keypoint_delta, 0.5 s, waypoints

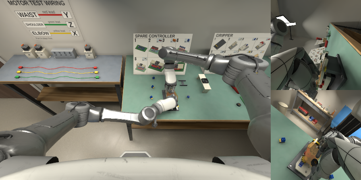R 225 615 436, 0 100 -4, 6 -4 -100, 16, tips 16 28 122, 17 74 124, 7 47 80, -11 43 71. L 224 614 356, 32 59 74, -88 48 0, 0, tips 22 -48 87, 19 -51 134, 7 -47 80, -11 -43 71. Base. Head 0 55. Camera 1532, 0 82 57, 100 0 0

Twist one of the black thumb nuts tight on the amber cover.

R499500501503500493502501507t501505500i501495500m500500500r500500500 L500506502498502499498502499t500500500i501507497m500500500r500500500 B500500500 E501500
